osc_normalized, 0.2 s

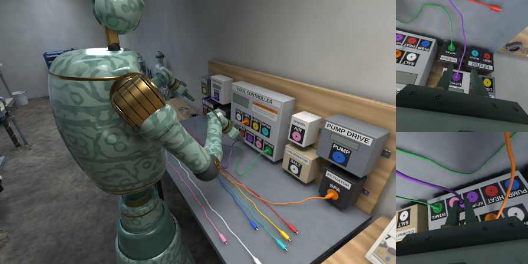R 541 -20 114, 70 2 -71, 5 100 8, 13. L 443 339 243, 70 2 -72, -1 100 1, 40. Base. Camera -37 -734 655, 38 79 -48, 89 -46 -6

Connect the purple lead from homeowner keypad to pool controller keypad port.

[0.121, 0.034, -0.077, 0.008, 0.001, 0.071, 1.00, 0.000, 0.000, 0.000, 0.000, 0.000, 0.000, 0.27, 0.000, 0.000, 0.000]
